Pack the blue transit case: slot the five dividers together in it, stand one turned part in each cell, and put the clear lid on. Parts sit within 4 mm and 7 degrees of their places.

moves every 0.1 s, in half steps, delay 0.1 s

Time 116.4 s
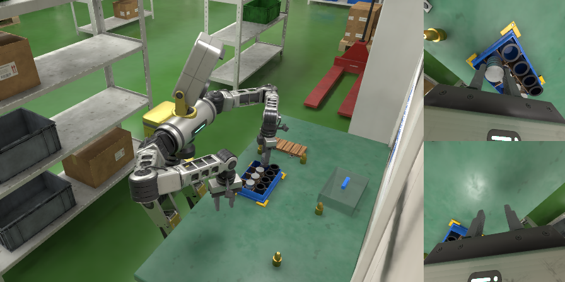C535 R510731479500600500406500467044e450669439 L560741567500600500516500401037e568695638

hold
L502512499
L499526498e499502504
L499538498
L500542500
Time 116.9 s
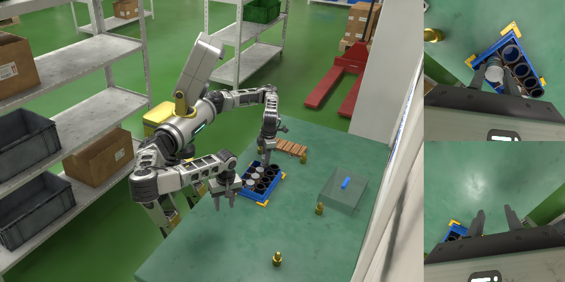C535 R510731479500600500406500467044e450669439 L560744567500600500516500401037e568696638

L498540501
L500530500
L500516500
hold
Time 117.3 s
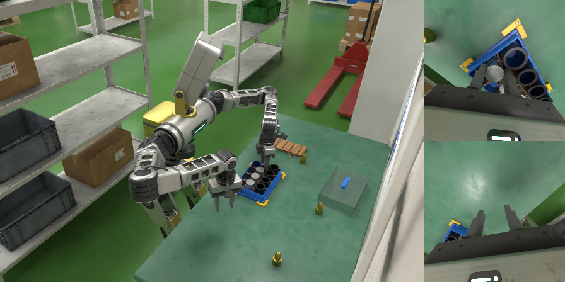C535 R510731479500600500406500467044e450669439 L560752567500600500516500401037e567699638

hold
L500500500500500500510
L500500500500500500507
hold
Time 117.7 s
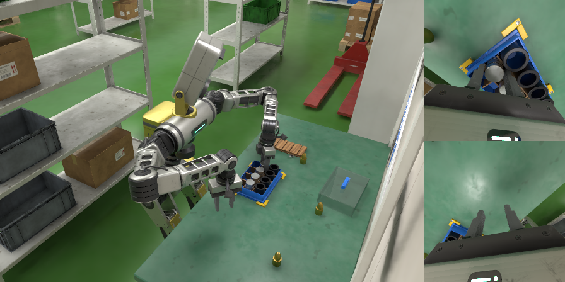C535 R510731479500600500406500467044e450669439 L560752566500600500516500401042e567699638

hold
L500496500
L500470500
L503444495
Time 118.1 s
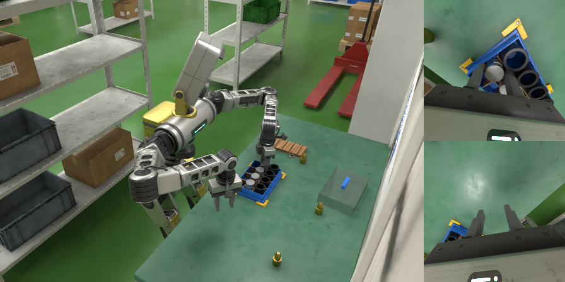C535 R510731479500600500406500467044e450669439 L560752567500600500516500401044e567699638

L520440474499506498500
L541452449501512498500
L557474430501516496500
L564490419500520494500
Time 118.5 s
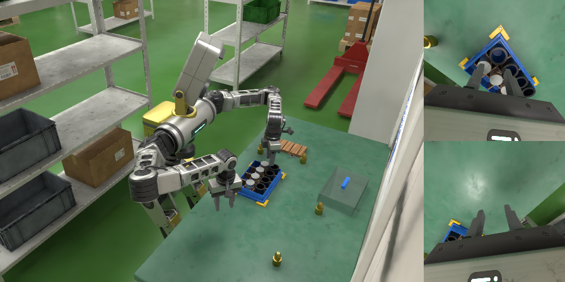C535 R510731479500600500406500467044e450669439 L566740559501600500510500401044e570695632

L566498417500520494500
L565500415500520494500e514492417
L567500414498522494500e509488421
L567502414498522494500
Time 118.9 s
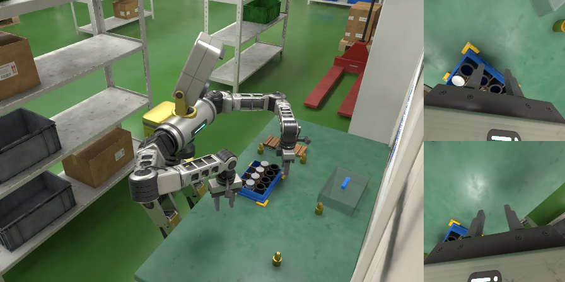C535 R510731479500600500406500467044e450669439 L580739541505600500495500400044e574694615

L567502414498520492500
L567502414498520492500
L567500414498520492500
L568502416498520492500
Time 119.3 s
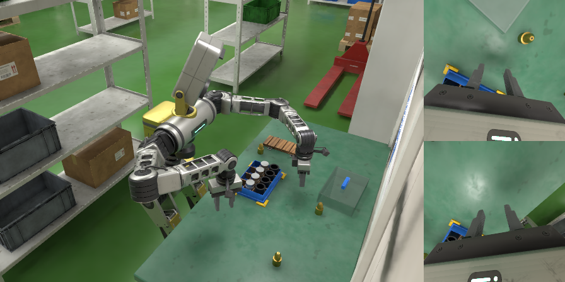C535 R510731479500600500406500467044e450669439 L592739525508600499482500402044e574693596

L563504422498520492500
L555506430498518494500
L541514449498514494500
L530520466498508494500
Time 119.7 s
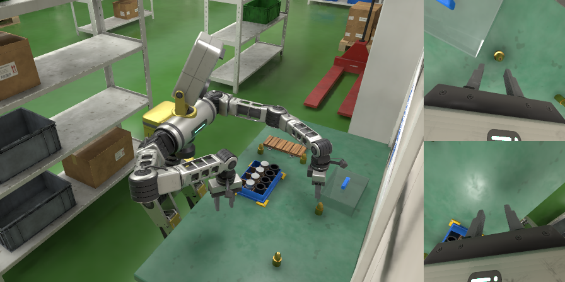C535 R510731479500600500406500467044e450669439 L606740507511599496467500406044e568691576

L516526483497504497500
L507526494
L502516499
hold
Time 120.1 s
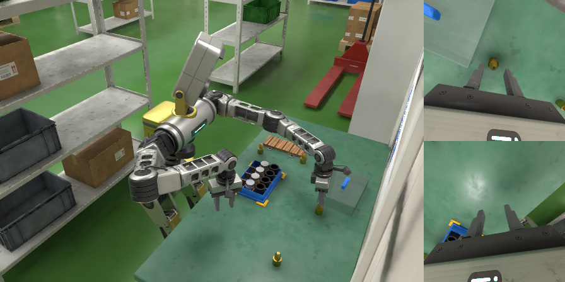C535 R510731479500600500406500467044e450669439 L609745504513599495464499407044e565693569

hold
hold
L502514499
L502528499
L502538499
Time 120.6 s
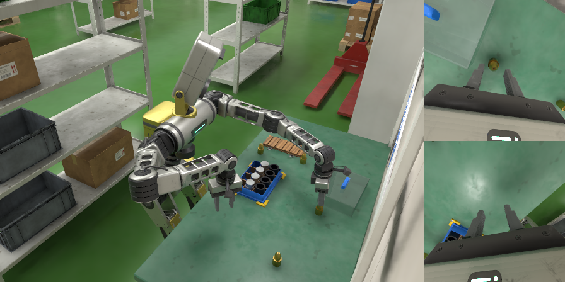C535 R510731479500600500406500467044e450669439 L609745504513599494464499407044e565694569

L500538500
L500524500
hold
hold
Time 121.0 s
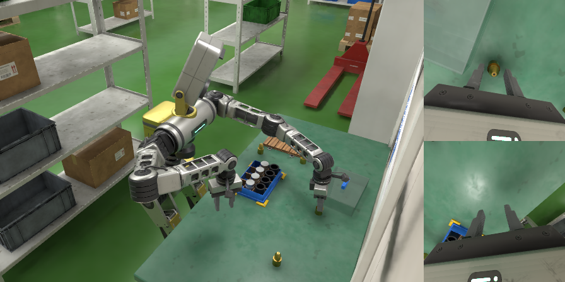C535 R510731479500600500406500467044e450669439 L609753504513599495464500407044e564697568

hold
L500500500502500499460
L500500500502500499460
L500500500500500500474
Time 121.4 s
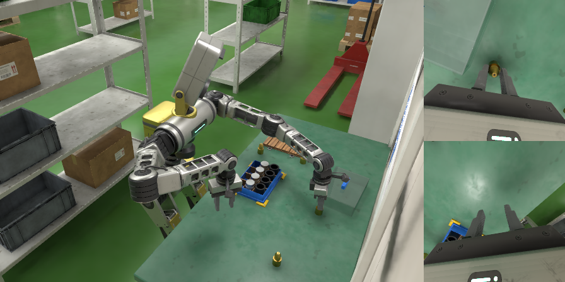C535 R510731479500600500406500467044e450669439 L610753504513599495464500407021e564697568

hold
L500484500
L498456501
L490430507e515462525
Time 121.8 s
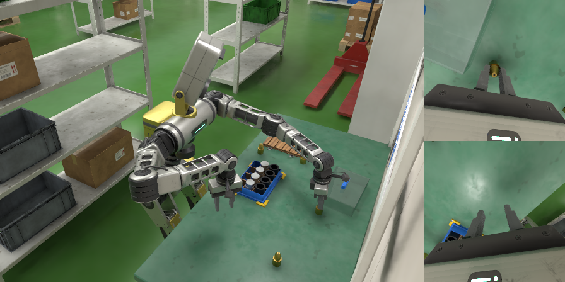C535 R510731479500600500406500467044e450669439 L609753504513599495464500407021e564697568

L472420518e528460546
L451432533e533472565
L432456545e533490580
L421476552e528498577
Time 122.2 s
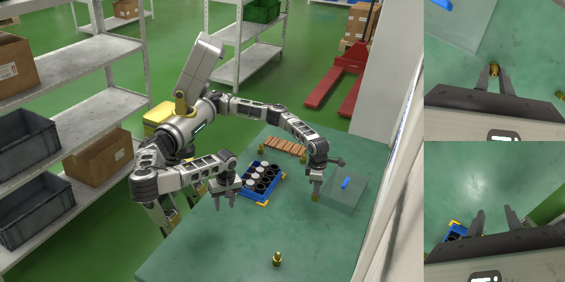C535 R510731479500600500406500467044e450669439 L602737509514599495464500407021e569690577

L416492555e523506574
L413498558e515506568
L413500558e511504559
L412500556
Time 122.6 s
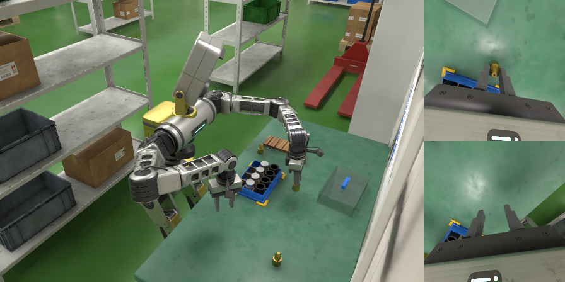C535 R510731479500600500406500467044e450669439 L584735521514599495464500407021e574690593

L412500556
L412500556
L412500556
L412500556
